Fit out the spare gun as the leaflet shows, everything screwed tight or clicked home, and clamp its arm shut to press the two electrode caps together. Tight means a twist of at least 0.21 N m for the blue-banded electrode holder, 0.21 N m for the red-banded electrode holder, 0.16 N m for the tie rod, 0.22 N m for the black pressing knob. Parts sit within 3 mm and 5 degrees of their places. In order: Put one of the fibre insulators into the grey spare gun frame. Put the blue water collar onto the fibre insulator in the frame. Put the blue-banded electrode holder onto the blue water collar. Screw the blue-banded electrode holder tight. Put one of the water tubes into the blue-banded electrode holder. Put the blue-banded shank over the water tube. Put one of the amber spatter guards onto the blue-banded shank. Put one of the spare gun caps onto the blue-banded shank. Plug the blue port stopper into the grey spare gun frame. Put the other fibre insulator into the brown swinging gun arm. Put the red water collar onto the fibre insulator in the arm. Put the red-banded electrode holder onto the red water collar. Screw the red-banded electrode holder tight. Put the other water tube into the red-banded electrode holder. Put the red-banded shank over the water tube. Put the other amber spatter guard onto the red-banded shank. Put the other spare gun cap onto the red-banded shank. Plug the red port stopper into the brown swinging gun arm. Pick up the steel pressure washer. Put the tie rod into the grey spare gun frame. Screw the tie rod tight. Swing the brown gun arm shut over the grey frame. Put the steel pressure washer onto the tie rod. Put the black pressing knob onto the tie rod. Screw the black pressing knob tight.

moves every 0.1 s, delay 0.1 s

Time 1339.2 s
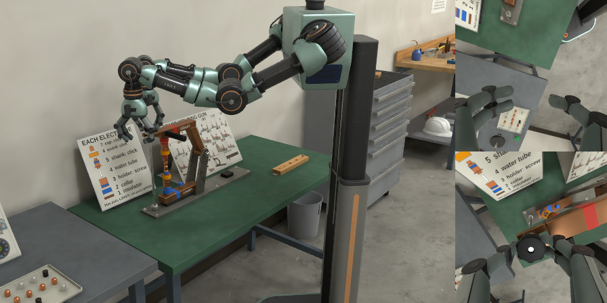C521 R425639691500600500589500545037t500471645i512523647m488527647e503594708 L427628617500600499590499456049t500533629i512468630m488468630e505591617

R504498497t500497500i500503500m500502500
Rt500497499i500503499m500503499
Rt500492500i500512500m500509500
Rt500489500i500515499m500510500
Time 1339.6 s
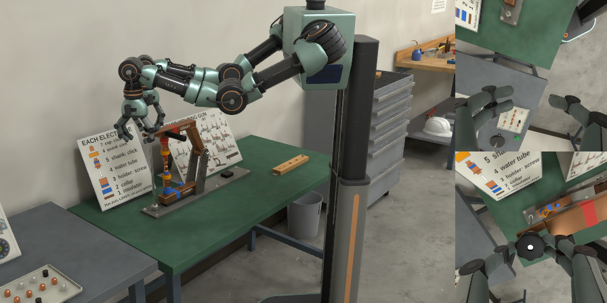C521 R426639690500600500590500544046t500466645i512528647m488530647e503594708 L427628617500600500590500456049t500533629i512468630m488468630e505590616

Rt500493501i500515500
Rt500498500i500506500
Rt500501500i500501500
R501492503500495501500i500498500
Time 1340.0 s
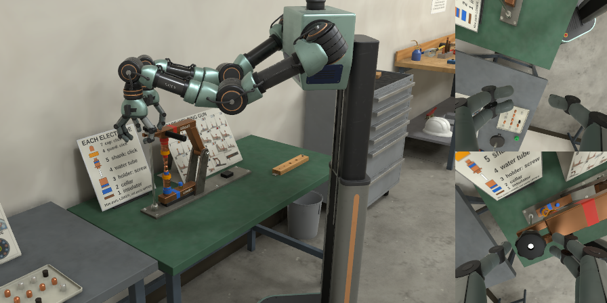C521 R426639690500600500590500544062t500460645i512541647m488538647e503594707 L427628617500600500590499456049t500533629i512468630m488468630e504590616

R501481505501488503500i500498500
R499473513501486508500
R497472524501488514500
R496473533501491518500
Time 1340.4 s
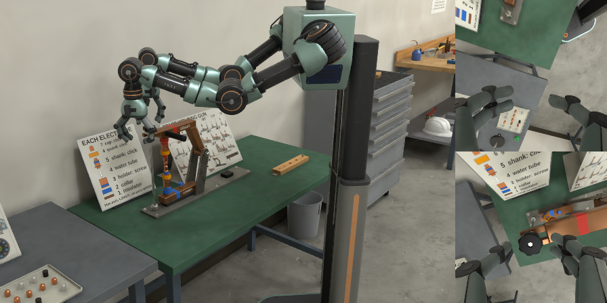C521 R424630695488599500580509559061t500460645i512539647m488538647e505598709 L427628617500600500590499456049t500533629i512468630m488468630e504590616

R495473536501494519500
R495477532501496517500
R496482524500497514500
R498489514500498509500
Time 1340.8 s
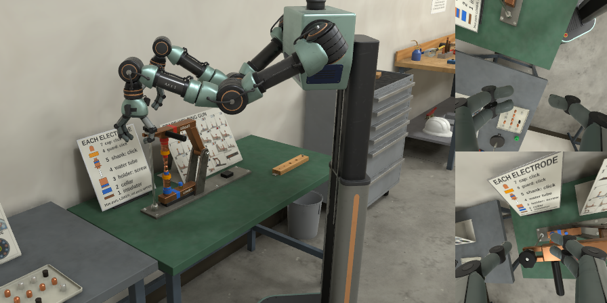C521 R421620709464593499571528565061t500460645i512539647m488538647e511606715 L427628617500600500590499456049t500533629i512468630m488468630e504590616

R500495505
hold
hold
hold
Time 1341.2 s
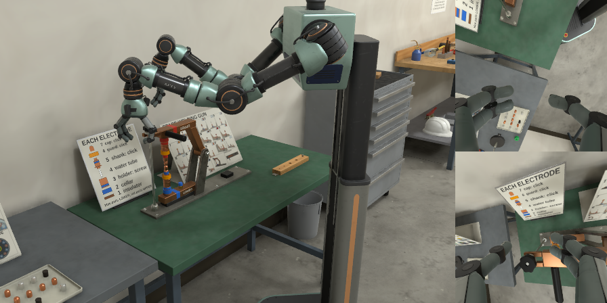C521 R421619710462592499570530565061t500460645i512539647m488538647e511607716 L427628617500600500590500456049t500533629i512468630m488468630e504590616

hold
hold
hold
R501499500
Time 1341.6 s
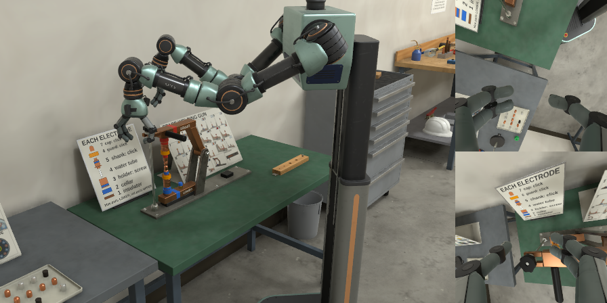C521 R421619710462592499570529565061t500460645i512539647m488538647e511607716 L427628617500600500590499456049t500533629i512468630m488468630e504590616

hold
hold
hold
hold
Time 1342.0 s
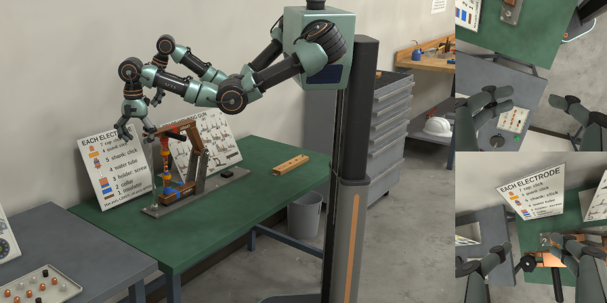C521 R421619710462592499570529565061t500460645i512539647m488538647e511607716 L427628617500600500590499456049t500533629i512468630m488468630e504590616

done
